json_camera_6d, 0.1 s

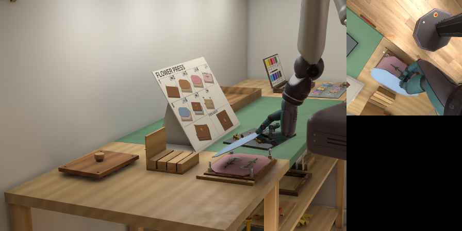R 248 51 1515, -78 38 49, 44 90 -1, 0, tips 15 40 124, 24 52 125, 6 52 125, -10 42 56, -22 41 52. Base. Camera 505, -4 -98 -22
{"arm": {"position": [0.248, 0.051, 1.515], "rotation": [0.446, -0.210, 0.870, 0.437, 0.900, -0.006], "gripper": 0.000, "thumb": [0.015, 0.040, 0.124], "index": [0.024, 0.052, 0.125], "middle": [0.006, 0.052, 0.125], "ring": [-0.010, 0.042, 0.056], "little": [-0.022, 0.041, 0.052]}, "base": [0.000, 0.000, 0.000]}

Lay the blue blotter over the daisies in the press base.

{"arm": {"position": [0.245, 0.067, 1.520], "rotation": [0.446, -0.208, 0.870, 0.423, 0.906, 0.000], "gripper": 0.000, "thumb": [0.016, 0.050, 0.120], "index": [0.022, 0.047, 0.123], "middle": [0.006, 0.048, 0.123], "ring": [-0.010, 0.042, 0.056], "little": [-0.021, 0.041, 0.052]}, "base": [0.000, 0.000, 0.000]}
